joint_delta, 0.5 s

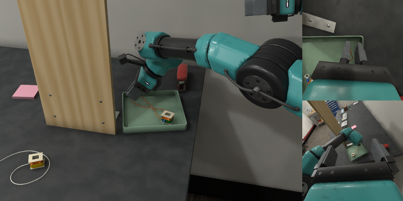R joints -14 0 143 22 -44 157, 490 -263 345, 98 3 -18, 0 -98 -18, 94. L joints -28 84 33 131 -52 60, 806 -221 41, 57 10 -82, 17 -99 0, 16. Camera 524 600 607, 22 -79 -57, -96 -26 0

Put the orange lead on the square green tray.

L490447561495498515509
